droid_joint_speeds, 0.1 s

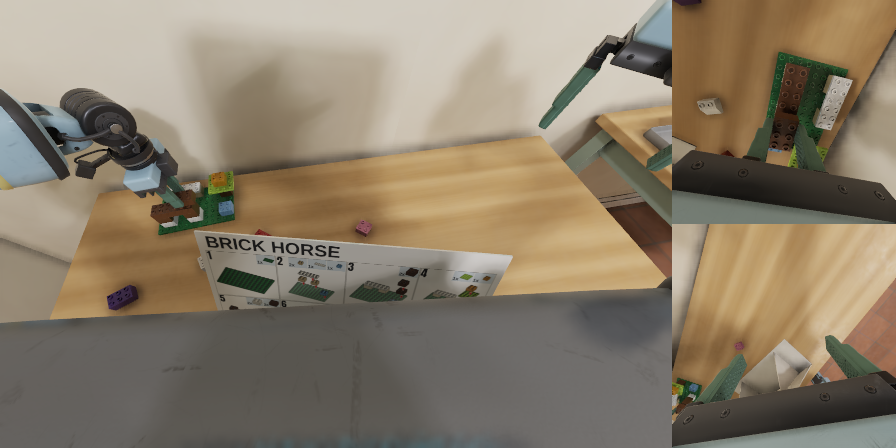R joints 134 68 -79 117 -71 110 -87, 400 -340 352, 0 0 -100, -65 -76 0, 110. L joints 121 54 -111 93 -88 72 -41, 533 350 98, 1 0 -100, 98 19 0, 31. Torso joints 402. Base. Head -3 60. Camera 182 -3 549, 50 -3 -87, -5 -100 0

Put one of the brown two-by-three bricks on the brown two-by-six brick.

[0.00, 0.00, 0.00, 0.00, 0.00, 0.00, 0.00, 0.00, -0.02, -0.01, 0.00, 0.00, -0.01, -0.02, 0.01, 1.00, 0.000, 0.000, 0.000, 0.00, 0.00, 0.00]
